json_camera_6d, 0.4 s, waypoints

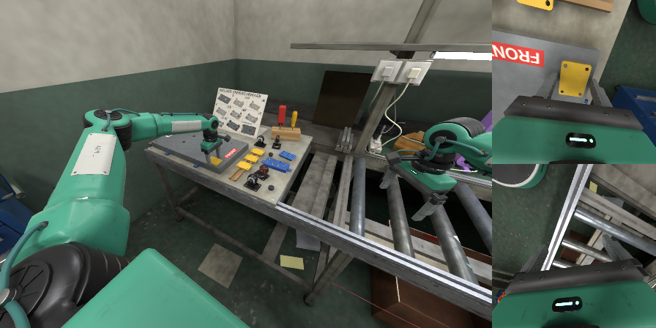R 456 104 485, 1 80 60, -8 -60 80, 110. L -170 -24 871, 0 79 61, -51 52 -69, 66. Base. Camera 561, 0 -80 -60
{"right": {"position": [0.456, 0.104, 0.485], "rotation": [-0.997, 0.053, -0.057, -0.077, -0.597, 0.798], "gripper": 0.110}, "left": {"position": [-0.170, -0.024, 0.871], "rotation": [0.862, 0.309, -0.401, -0.506, 0.523, -0.685], "gripper": 0.066}, "base": [0.000, 0.000, 0.000]}

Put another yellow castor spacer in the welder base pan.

{"right": {"position": [0.456, 0.105, 0.485], "rotation": [-0.997, 0.053, -0.057, -0.077, -0.598, 0.798], "gripper": 0.110}, "left": {"position": [-0.169, -0.066, 0.840], "rotation": [0.862, 0.311, -0.399, -0.506, 0.528, -0.682], "gripper": 0.070}, "base": [0.000, 0.000, 0.000]}
